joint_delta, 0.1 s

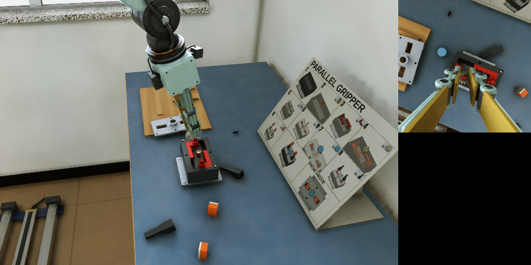R joints -19 31 112 0 21 4, 768 251 147, 25 9 -96, 26 -97 -2, 17. Torso joints 22. Camera 628 -513 710, 16 78 -60, 98 -20 1

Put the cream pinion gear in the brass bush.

R513514503455479544483
